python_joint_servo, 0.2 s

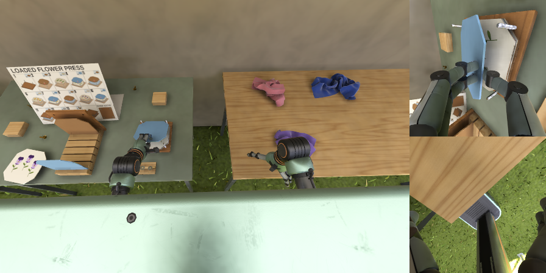R joints -21 14 121 13 -99 139, 299 -285 95, 0 -1 -100, -67 -74 0, 126, tips 0 -98 130, 12 96 133, -12 96 132. L joints -23 6 108 5 -36 0, 460 258 91, 75 -2 -67, -67 1 -75, 0, tips 0 10 145, 12 -6 145, -12 -6 145. Torso joints 862. Base. Camera 113 -2 803, 45 -1 -89, -3 -100 0
right.servo_j([-0.373, 0.246, 2.109, 0.225, -1.722, 2.428])
right.gripper.move(0.126)
right.move_thumb(0.000, -0.098, 0.130)
right.move_index(0.012, 0.096, 0.133)
right.move_middle(-0.012, 0.096, 0.132)
left.servo_j([-0.399, 0.098, 1.879, 0.086, -0.636, 0.008])
left.gripper.move(0.000)
left.move_thumb(0.000, 0.010, 0.145)
left.move_index(0.012, -0.006, 0.145)
left.move_middle(-0.012, -0.006, 0.145)
torso.move(0.862)
base.move(0.000, 0.000, 0.000)

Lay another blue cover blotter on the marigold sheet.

right.servo_j([-0.371, 0.245, 2.108, 0.224, -1.724, 2.427])
right.move_index(0.012, 0.097, 0.132)
right.move_middle(-0.012, 0.097, 0.132)
left.servo_j([-0.392, 0.090, 1.809, 0.092, -0.577, -0.007])
left.move_thumb(0.000, -0.004, 0.138)
left.move_index(0.012, 0.004, 0.141)
left.move_middle(-0.012, 0.004, 0.141)
